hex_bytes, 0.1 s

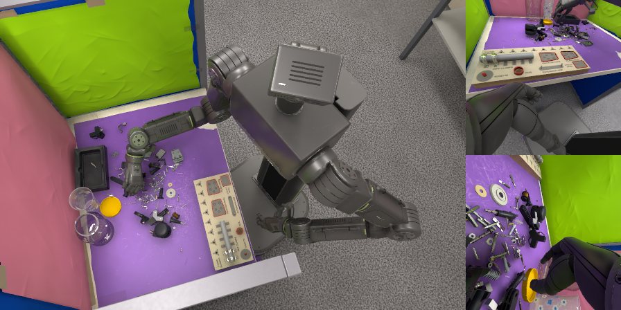R -326 1322 376, -51 79 -33, 38 -13 -92, 20, tips 13 16 105, 13 62 106, 6 36 62, -9 34 56, -18 34 49. L 191 1343 303, 8 73 68, 88 -38 30, 81, tips 13 10 103, 18 -89 104, 3 -90 105, -11 -90 102, -24 -88 86. Base. Camera 1385, 4 93 36, 100 -4 0

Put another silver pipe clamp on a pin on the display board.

7BE5B780A90C820936BFB800800800800800800800800800800800800800800800800800800800800800000800800800800800800800800800800800800800800800800800800
